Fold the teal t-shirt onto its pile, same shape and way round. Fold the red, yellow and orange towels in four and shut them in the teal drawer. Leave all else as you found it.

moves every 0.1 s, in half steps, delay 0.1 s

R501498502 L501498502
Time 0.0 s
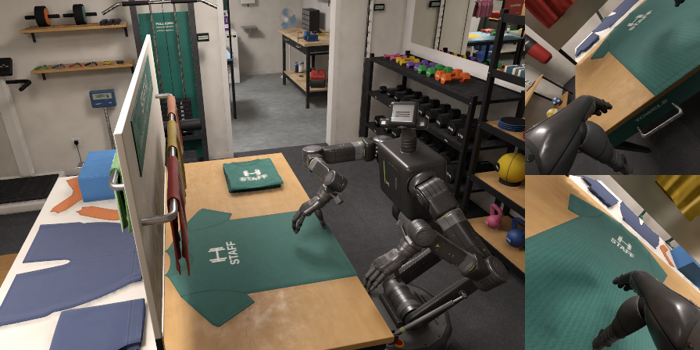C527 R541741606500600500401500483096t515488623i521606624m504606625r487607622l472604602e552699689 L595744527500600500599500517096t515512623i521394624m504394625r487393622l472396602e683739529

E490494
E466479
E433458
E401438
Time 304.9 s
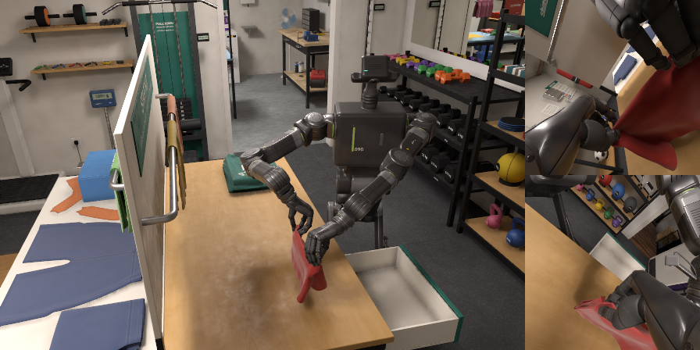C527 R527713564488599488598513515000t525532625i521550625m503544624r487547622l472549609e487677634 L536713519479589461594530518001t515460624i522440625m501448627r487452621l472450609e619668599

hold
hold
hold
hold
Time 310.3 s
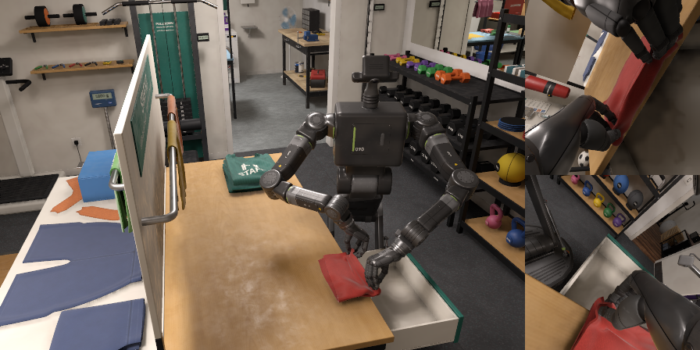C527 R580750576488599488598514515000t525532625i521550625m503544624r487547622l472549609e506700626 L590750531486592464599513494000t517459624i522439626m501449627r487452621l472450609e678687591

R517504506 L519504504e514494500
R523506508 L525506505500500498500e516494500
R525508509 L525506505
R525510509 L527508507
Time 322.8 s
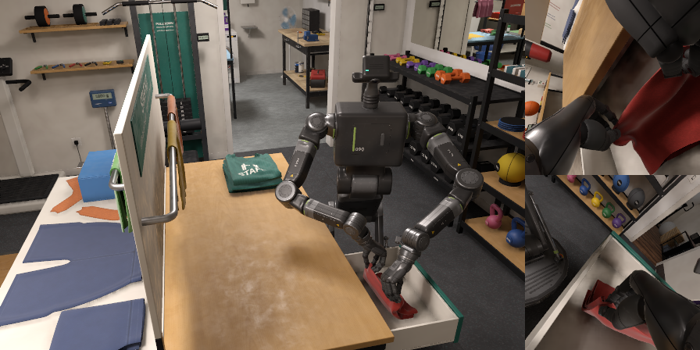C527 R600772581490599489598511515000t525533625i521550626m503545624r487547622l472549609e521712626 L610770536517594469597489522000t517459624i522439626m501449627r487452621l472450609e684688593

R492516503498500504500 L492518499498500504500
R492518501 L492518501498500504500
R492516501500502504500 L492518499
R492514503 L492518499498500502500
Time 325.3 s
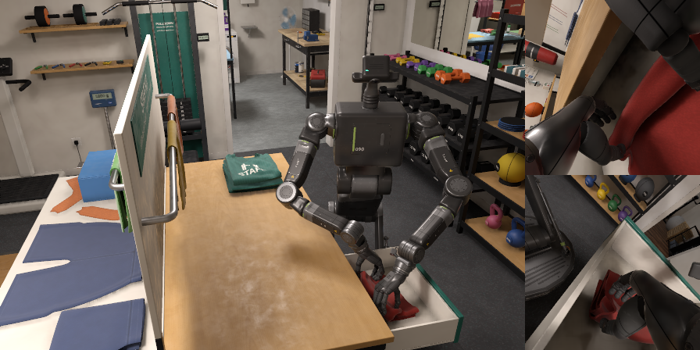C527 R595781580485598488597517515047t515516624i521577625m504577625r487577621l473579609e521713627 L605781534511594467597496522047t515485624i521423626m504422625r488423621l473421609e677696595

R500496500 L500496502
hold
hold
R500496502 L500496502
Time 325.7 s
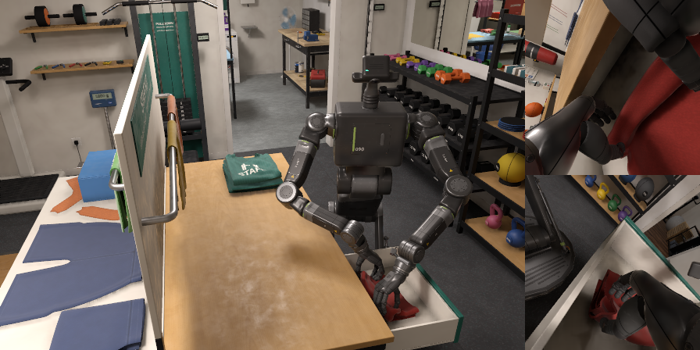C527 R595780580485598488597517515046t515517624i521577625m504577625r487577621l473579609e521713627 L605780534511594467597496522045t515483624i521423626m504423625r488423621l473421609e677696595

hold
L500494502
R500496502
hold
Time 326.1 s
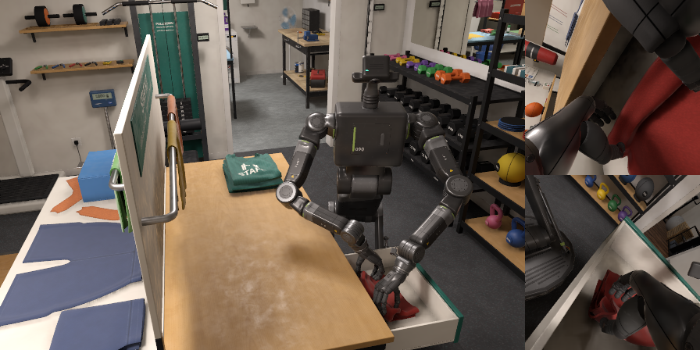C527 R595780580485598488597517515046t515517624i521577625m504577625r487577621l473579609e521713627 L605780534511594467597496522045t515483624i521423626m504423625r488423621l473421609e677696595

hold
L500496502
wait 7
R502482502 L500482502
R504466504 L502466502
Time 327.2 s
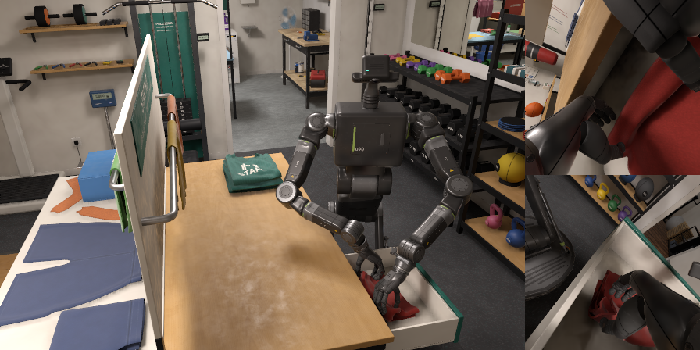C527 R595780580485598488597517515046t515517624i521577625m504577625r487577621l473579609e521713627 L605779534511594467597496522045t515483624i521423626m504423625r488423621l473421609e677695595

R506454501 L504454502e521472490
R506450501 L507450505
R504442502 L506442503
R500436504 L504438504
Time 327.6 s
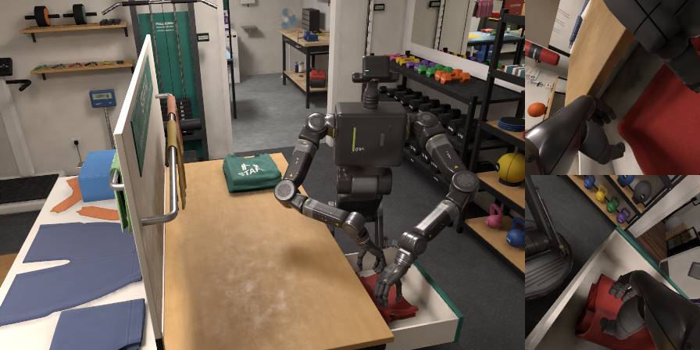C527 R596770580485598487597517515046t515517624i521577625m504577625r487577621l473579609e520711626 L606770534511594467597496522045t515483624i521423626m504423625r488423621l473421609e682691593

R498432502e486470483 L502432502
R498430502 L504428502
R496430504 L502430504
R494430505 L502430504
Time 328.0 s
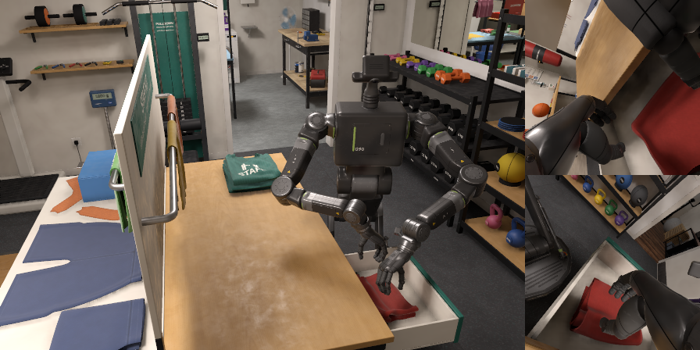C527 R596756580485598487597517515046t515517624i521577625m504577625r487577621l473579609e517706623 L606756535511594467597496522045t515483624i521423626m504423625r488423621l473421609e687684592

R492432505 L502430502
R490434505 L502434502
R491442507 L500440502e507468493
R490446505 L500444502e507466493
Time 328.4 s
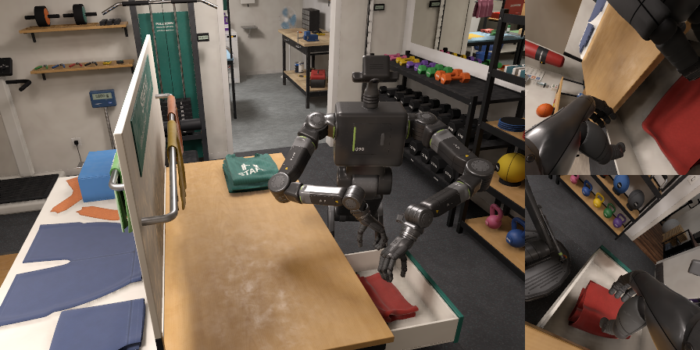C527 R594742581485598487597517515046t515517624i521577625m504577625r487577621l473579609e514701621 L607742535511594467597496522045t515483624i521423626m504423625r488423621l473421609e691677591

R490454505 L502454502
R490460503 L500462502
R494476503 L500476502
hold
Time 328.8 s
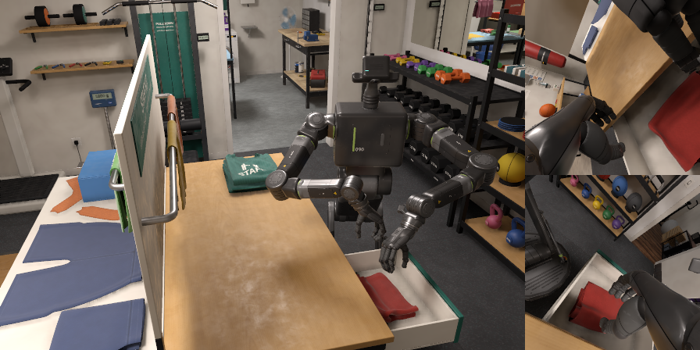C527 R592733582485598487597517515046t515517624i521577625m504577625r487577621l473579609e512697619 L607733535511594467597496522045t515483624i521423626m504423625r488423621l473421609e692671590

hold
hold
B500500498
B500500493
B501501485
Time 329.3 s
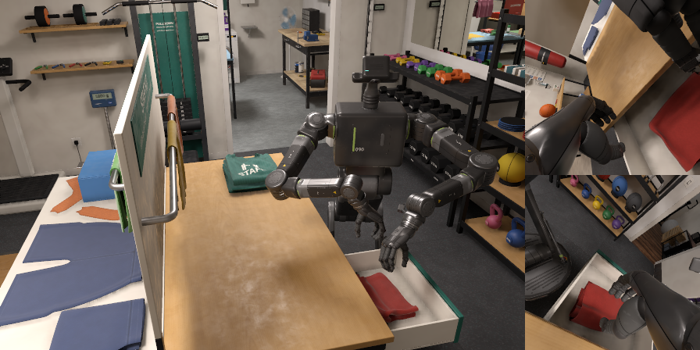C527 R592733582485598488597517515046t515517624i521577625m504577625r487577621l473579609e511696619 L606733535511594467598496522045t515483624i521423626m504423625r488423621l473421609e692671590

B502501476
B502501468
B503501461
B503502454
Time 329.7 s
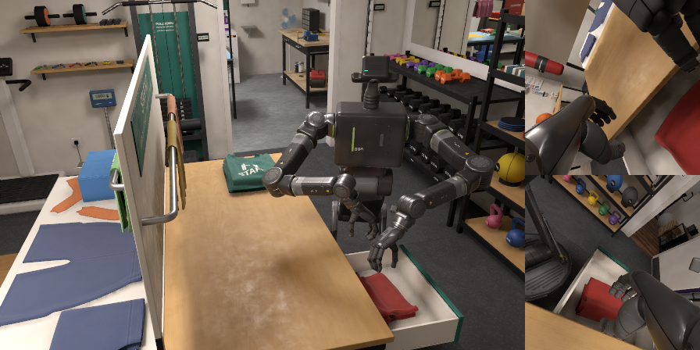C527 R585733583484598489598517507046t515517624i521577625m504577625r487577621l473579609e508696625 L595733535508594466599496514045t515483624i521423626m504423625r488423621l473421609e687671584

B503502447
B504502442
B505502437
B505503431
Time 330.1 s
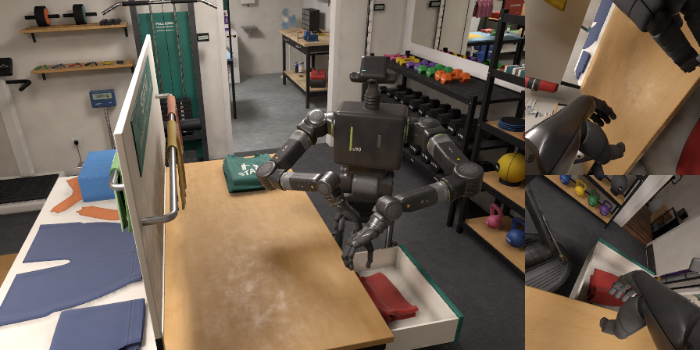C527 R570733587482598492598517491046t515517624i521577625m504577625r487577621l473579609e502696640 L573733537503594465600496497045t515483624i521423626m504423625r488423621l473421609e672671571

B505503426
B505503423
B505503421
B505503419
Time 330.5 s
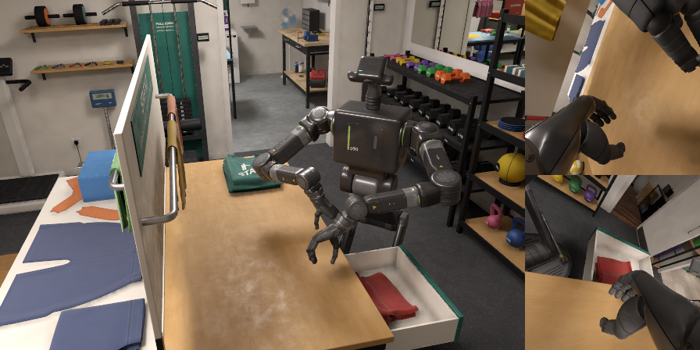C527 R552733595481598496593517468046t515517624i521577625m504577625r487577621l473579609e498696662 L543733547495594466597496474045t515483624i521423626m504423625r488423621l473421609e648671558

B505502419
B506502419
B506503419
B505503421
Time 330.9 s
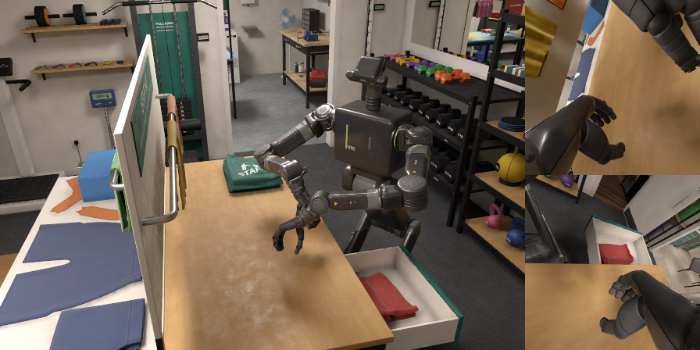C527 R534733610480598501583517446046t515517624i521577625m504577625r487577621l473579609e499696688 L514733565486594468587496451045t515483624i521423626m504423625r488423621l473421609e619671549

B505503423
B505503427
B505502431
B504502435
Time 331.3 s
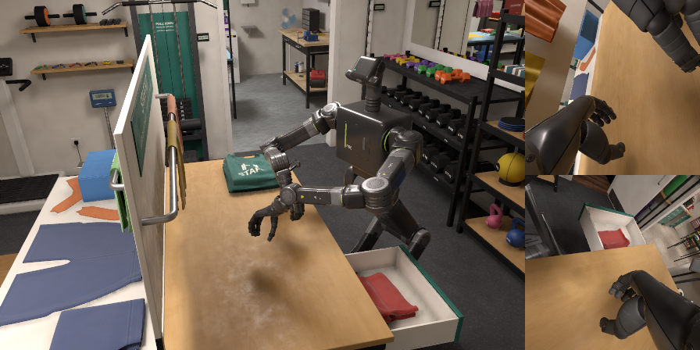C527 R522733626481598505568517429046t515517624i521577625m504577625r487577621l473579609e506696711 L492733587479594472574496432045t515483624i521423626m504423625r488423621l473421609e589671548

B504502440
B504502446
B503502452
B502502460
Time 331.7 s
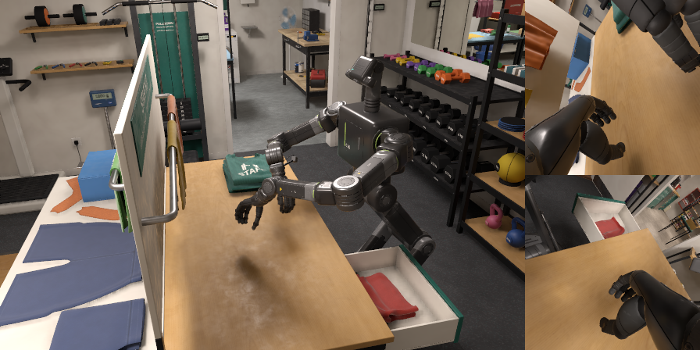C527 R515733641483598509554517418046t515517624i521577625m504577625r487577621l473579609e515696728 L478733608475594476560496420045t515483624i521423626m504423625r488423621l473421609e567671552

B502501468
B502501475
B501501483
B501500491
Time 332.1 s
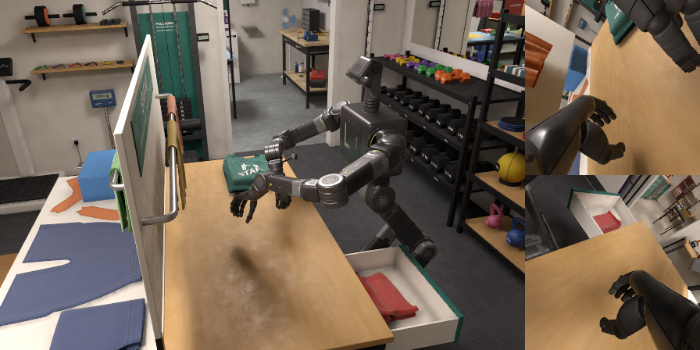C527 R513733649483598510546517413046t515517624i521577625m504577625r487577621l473579609e521696737 L473733619473594479553496415045t515483624i521423626m504423625r488423621l473421609e555671556

hold
hold
hold
E500491
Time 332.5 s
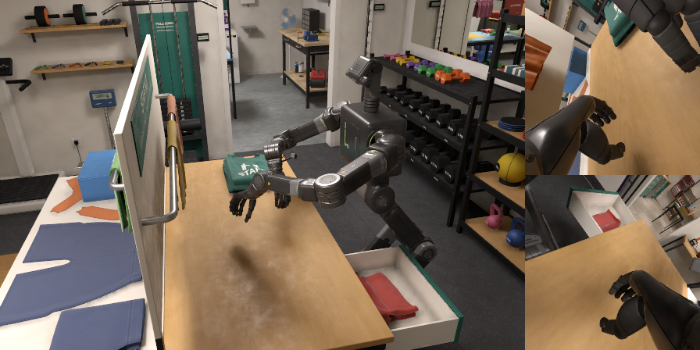C527 R513733650483598511545517413046t515517624i521577625m504577625r487577621l473579609e522696738 L473733621472594479552496415045t515483624i521423626m504423625r488423621l473421609e553671557

E500469
E500443
E500428
E500436
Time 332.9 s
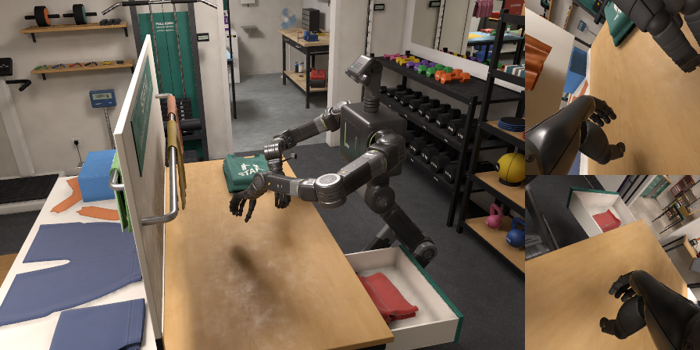C527 R513733649483598511545517413046t515517624i521577625m504577625r487577621l473579609e522696738 L473733620472594479552496415045t515483624i521423626m504423625r488423621l473421609e553671557

hold
hold
hold
hold
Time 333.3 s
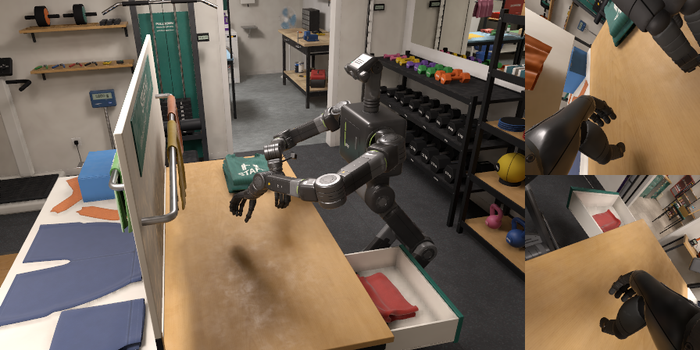C527 R513733649483598511545517413046t515517624i521577625m504577625r487577621l473579609e522696738 L473733620472594479552496415045t515483624i521423626m504423625r488423621l473421609e553671557

hold
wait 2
R500490502496506499500t500497500i500503500m500503500r500504500l500504500 L504486491502496500500t500504500i500497500m500496500r500496500l500496500
R495482503494512499500 L506474481506492501500
R493476505492516498500t500497500 L506464475507490504500t500503500r500497500
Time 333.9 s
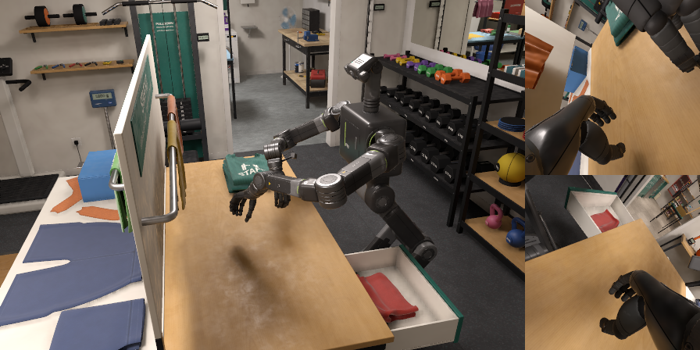C527 R512732650484598509543515411048t515516624i521578625m504579625r487579621l473581609e522696738 L473732619473594479553497416048t515485624i521422626m504421625r488421621l472419609e553671556

R493474503490516498500 L506464473509488504500
R493474503490518500500 L506460471509488504500
R489472504490520500500 L507458469510488502500
R487468503488522497500 L505456468510486502500
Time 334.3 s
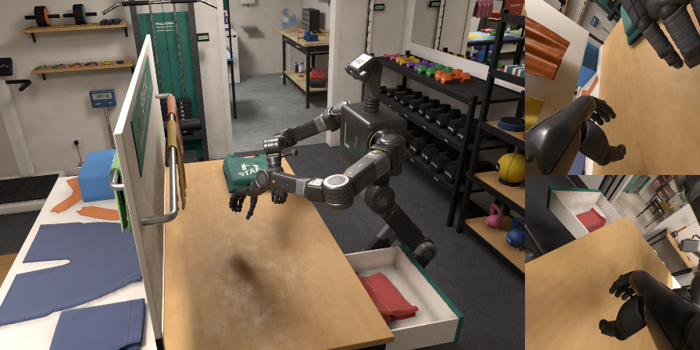C527 R510727650486599505531509405052t515514624i521580625m504580625r487581621l473583609e523696742 L474724613471594483560504420052t515486624i521420626m504419625r488419621l473417609e558669551

R485464501488522497500 L505454466511484505500
R483462502488524497500 L504450464511484505500
R481460502486524499500 L504446464511484505500
R479458502486526497500 L504446464511484505500e526480477
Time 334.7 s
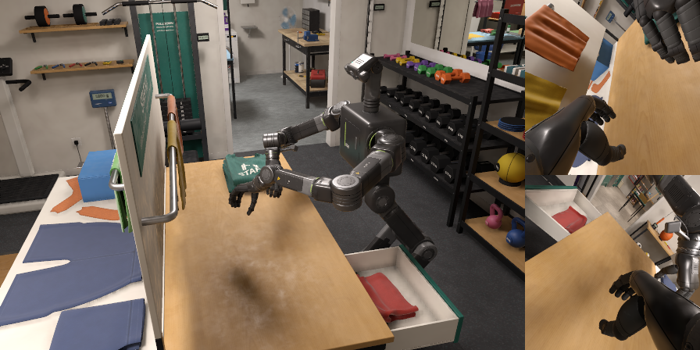C527 R507720650488599498515500401052t515514624i521580625m504580625r487581621l473583609e524695745 L475714606470595488569512428052t515486624i521420626m504419625r488419621l472417609e564666545

R475454501486526497500 L503444466513482505500e525480479
R472450498484528499500 L501440466513482505500
R472450498484528499500 L499438467513482505500
R472446498484530497500 L499436467515480505500
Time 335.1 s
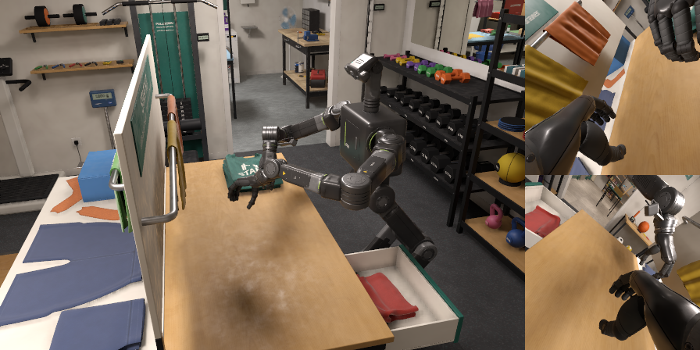C527 R501710649489599489495489401052t515514624i521580625m504580625r487581621l473583609e524694748 L475702599468595493577521439052t515486624i521420626m504419625r488419621l473417609e570663540

R468444497484532497500 L498436471515480505500
R466442497482532498500 L495434474513480505500
R464440496482532498500 L494432480511480506500
R464438496482532498500 L492432482508482508500
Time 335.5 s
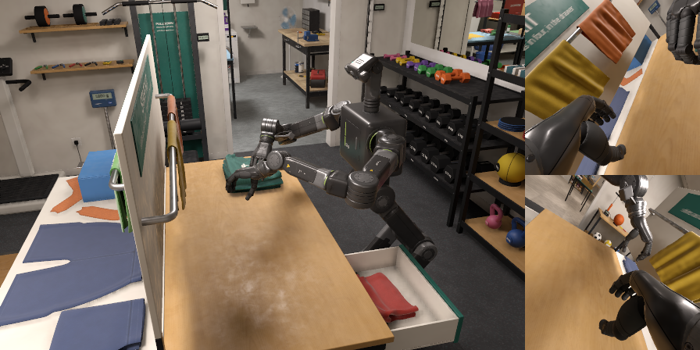C527 R494698648488597480472477407052t515514624i521580625m504580625r487581621l473583609e524692748 L473689593465594498584530454052t515486624i521420626m504419625r488419621l473417609e574660537

R462436496484532499500 L490430481506484510500e502476498
R461434493487530501500 L488432481506484510500e500474500
R459432493490528506500 L485428482506484510500
R457430491492528508500 L481430484507484508500
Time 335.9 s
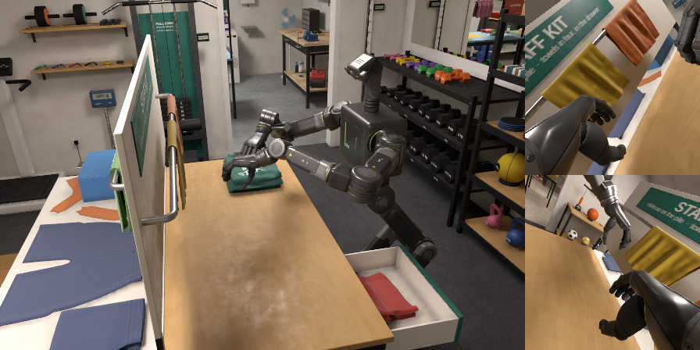C527 R485685646483595473452468418052t515514624i521580625m504580625r487581621l473583609e521689745 L471675588459591498586538467052t515486624i521420626m504419625r488419621l473417609e574655537

R456428488492528510500 L479430483504484509500
R452428485494526511500 L477432483504484509500
R448428486494526511500 L475430484506484510500
R446426486494526509500 L471430483506484510500
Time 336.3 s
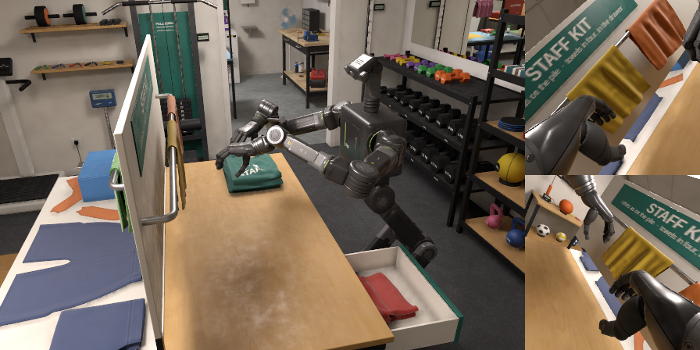C527 R474670643471592472440460431052t515514624i521580625m504580625r487581621l473583609e516683737 L465660585454589497587544478052t515486624i521420626m504419625r488419621l473417609e572651539

R444426484494526509500 L471434483504484509500
R445426482494526511500e488474473 L470434485504484509500e477470520
R443426481494526511500e484448451 L468436487504484509500
R443424481494524509500 L468438489504486509500
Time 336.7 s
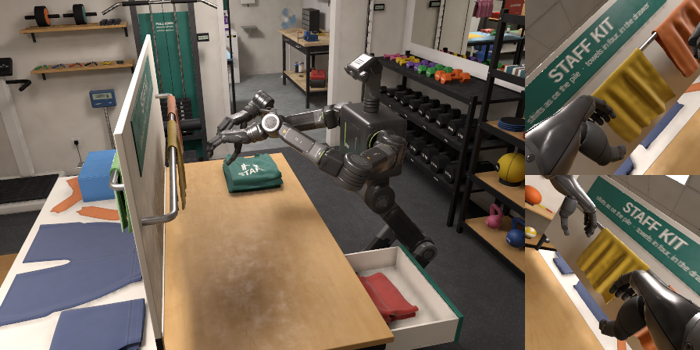C527 R461655639460588474431453445052t515514624i521580625m504580625r487581621l473583609e511674727 L458647580449586495586550490052t515486624i521420626m504419625r488419621l473417609e568646542

R443426481494524509500 L468438489505486507500
R443430481494522509500 L468440489505486507500
R443430481494520509500 L467442491502486509500
R445432482494520509500 L467446491502488509500
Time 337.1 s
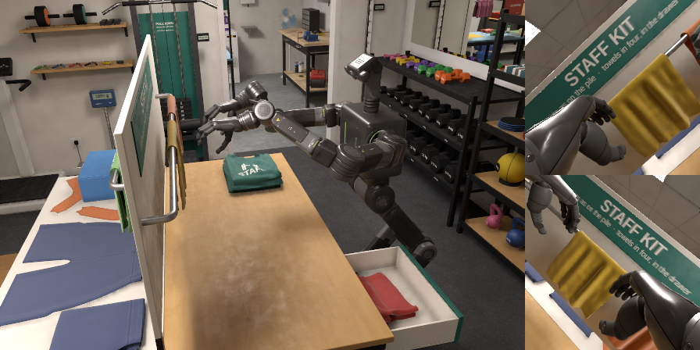C527 R448640635452585478425448459052t515514624i521580625m504580625r487581621l473583609e509662716 L451634577446584492584554501052t515486624i521420626m504419625r488419621l473417609e562641548

R446436484496520507500 L469448493503488507500
R450440485496518507500 L473452494503488507500
R452442485496518507500 L472452496503490507500
R454444486496516507500 L472456496503490507500
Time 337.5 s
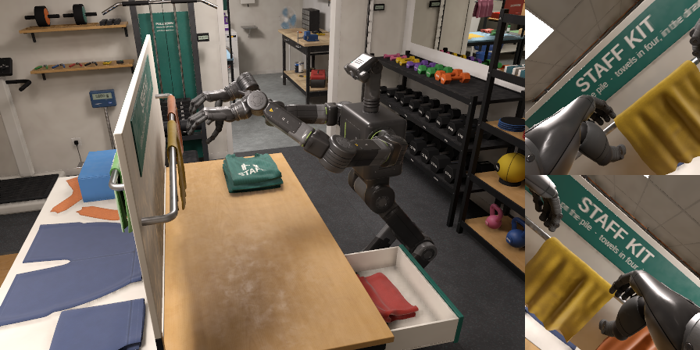C527 R436627631446582483423443472052t515514624i521580625m504580625r487581621l473583609e510650705 L444624575443581489581558509052t515486624i521420626m504419625r488419621l473417609e557636555

R458448485496514507500 L476460497503492507500
R460454485494514507500e527434451 L478462497503492505500
R466460488497512505500e533434452 L480468498503492505500
R480472498497508503500 L489480502
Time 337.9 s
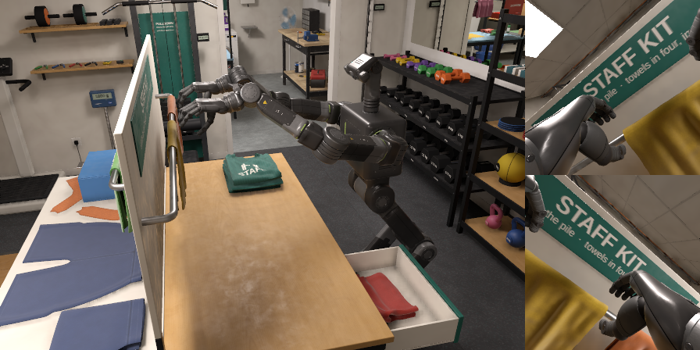C527 R427617628441580487422440482052t515514624i521580625m504580625r487581621l473583609e515637693 L438616574441580488578560515052t515486624i521420626m504419625r488419621l473417609e552632563

hold
R501498504500500502500 L502496502
hold
hold
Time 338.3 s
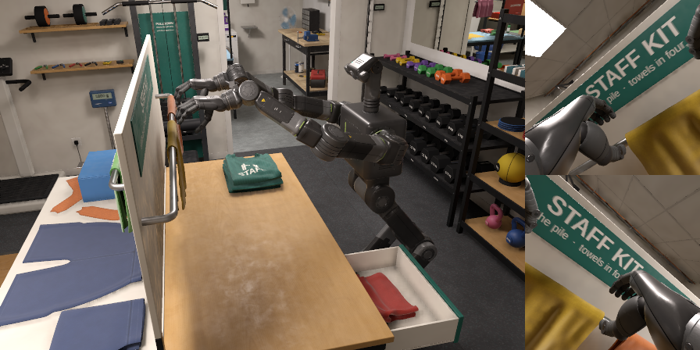C527 R425615627440579488423439483052t515514624i521580625m504580625r487581621l473583609e518632689 L437615573440579488577561517052t515486624i521420626m504419625r488419621l473417609e551630565

hold
L503498503
R503498507 L503498505
L503498507
hold
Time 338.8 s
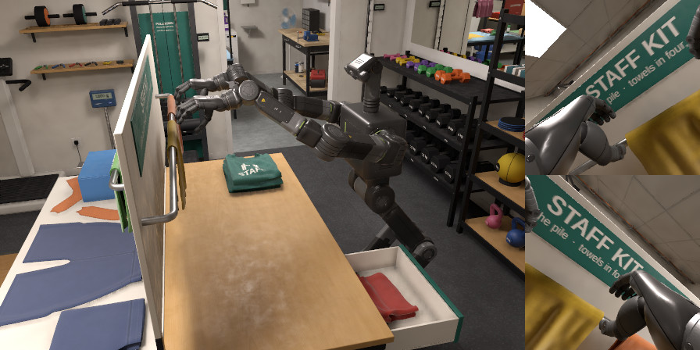C527 R425615627440579488423439483052t515514624i521580625m504580625r487581621l473583609e518632690 L437615574440579488577561517052t515486624i521420626m504419625r488419621l473417609e551630565

hold
hold
R500506502 L497504503
R496514501 L490512506
R490522500e500502502 L484520509
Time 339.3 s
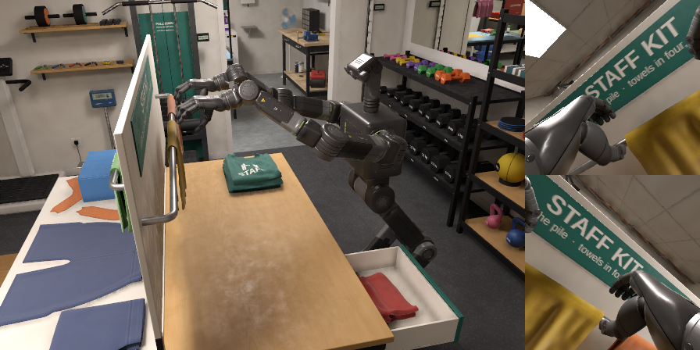C527 R425615627440579488423439483052t515514624i521580625m504580625r487581621l473583609e517633690 L436615574440579488577561517052t515486624i521420626m504419625r488419621l473417609e551630566

R485524501e500496500 L482524508
R483526502e500498498 L480526508
R482530500e503502495 L480528506
R482530498e504502491 L479530502
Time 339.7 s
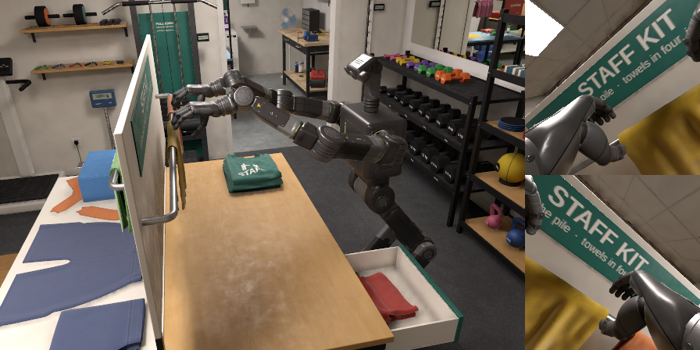C527 R421621627440579488423439483052t515514624i521580625m504580625r487581621l473583609e517633690 L432620575440579488577561516052t515486624i521420626m504419625r488419621l473417609e548633568

R482530498e505502485 L478530499
R482526498e509500479 L480526500
R484524500e508500475 L482526500
R486520499e512502472 L485520501
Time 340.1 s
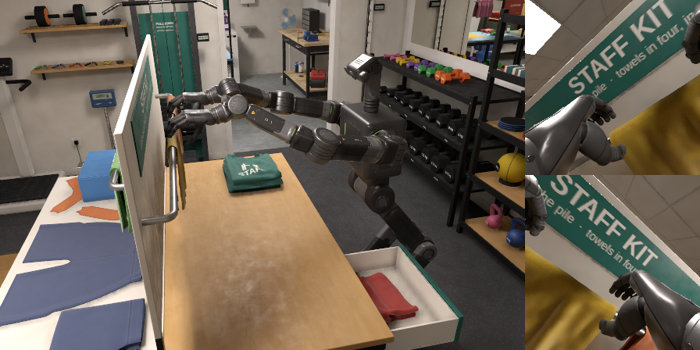C527 R417628626440579488423439483052t515514624i521580625m504580625r487581621l473583609e518633688 L427627575440579488577561517052t515486624i521420626m504419625r488419621l473417609e546635571

R490516500e514502472 L490516500
L496508499
R503500505
hold
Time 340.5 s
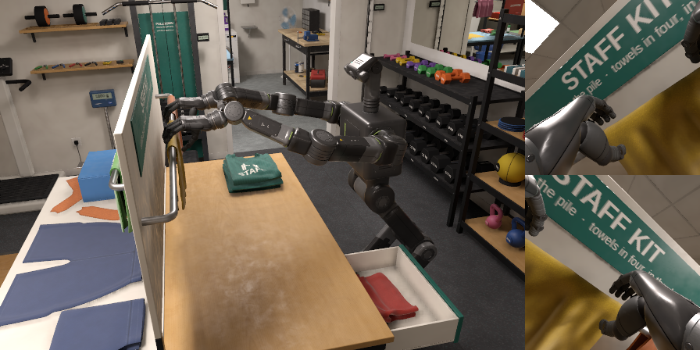C527 R414631625440579488423439483052t515514624i521580625m504580625r487581621l473583609e520633683 L424631574440579488577561517052t515486624i521420626m504419625r488419621l473417609e544637573

hold
hold
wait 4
Rt500506500i500495500m500495500r500495500l500496500 Lt500494500i500505500m500505500r500505500l500506500
hold
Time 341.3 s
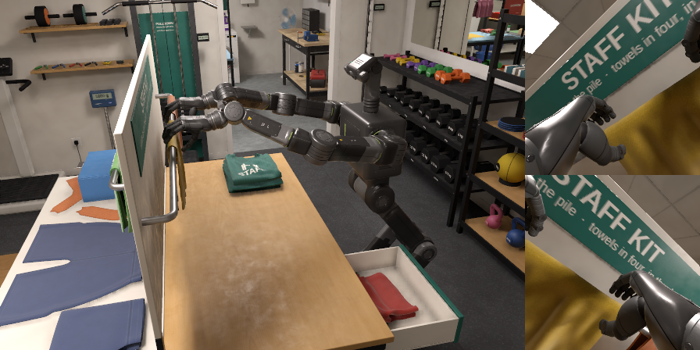C527 R414631625440579488423439483052t515514624i521580625m504580625r487581621l473583609e520633683 L424631574440579488577561517052t515486624i521420626m504419625r488419621l473417609e544637573

Ri500495500r500495500l500496500 Li500505500m500505500r500505500
Rt500504500i500495500m500496500r500495500l500496500 Lt500496500i500506500m500505500r500505500l500505500
Rt500504500i500495500m500496500r500495500l500496500 Lt500497500i500506500m500505500r500505500l500505500
Ri500495500m500496500r500495500l500495500 Lt500497500i500506500m500505500r500505500l500505500
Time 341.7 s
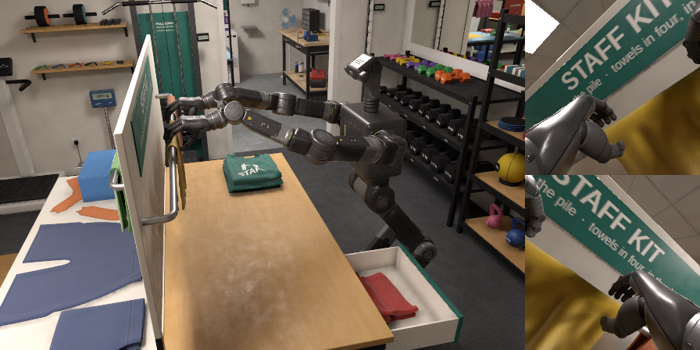C527 R414631625440579488423439483041t515519624i521574625m504575625r487575622l473578609e520633683 L424631574440579488577561517040t515481624i521426626m504425625r488425621l472424609e544637573

Rt500504500i500495500m500496500r500495500l500495500 Lt500496500i500506500m500505500r500505500l500505500
Rt500504500i500495500m500496500r500495500l500495500 Li500506500m500505500r500505500l500505500
Rt500504500i500495500m500496500r500495500l500495500 Lt500496500i500506500m500505500r500505500l500505500
R507500506t500504500i500494500m500496500r500495500l500495500 Lt500496500i500507500m500505500r500505500l500505500
